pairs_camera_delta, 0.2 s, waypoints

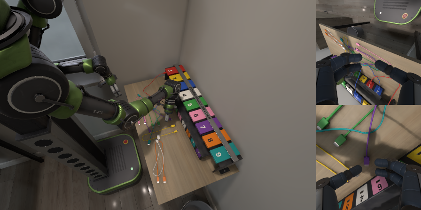R 74 71 1010, 5 52 85, 29 -82 49, 25, tips 0 -21 130, 12 21 131, -12 21 131. L -249 -63 982, 39 81 43, -28 -34 90, 25, tips 0 22 130, 12 -20 130, -12 -21 131. Base. Camera 910, 1 -58 -82

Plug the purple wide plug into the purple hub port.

R: position x=+0 y=+0 z=+0 rotation rx=-0.1 ry=-0.1 rz=+0.1 grip=-1 thumb thumb_x=+0 thumb_y=+0 thumb_z=+0 index index_x=+0 index_y=+0 index_z=+0 middle middle_x=+0 middle_y=+0 middle_z=+0 | L: position x=+0 y=+0 z=+0 rotation rx=+0.0 ry=+0.1 rz=+0.0 grip=+1 thumb thumb_x=+0 thumb_y=+0 thumb_z=+0 index index_x=+0 index_y=+0 index_z=+0 middle middle_x=+0 middle_y=+0 middle_z=+0 | base forward=+0 left=+0 turn_left=+0.0
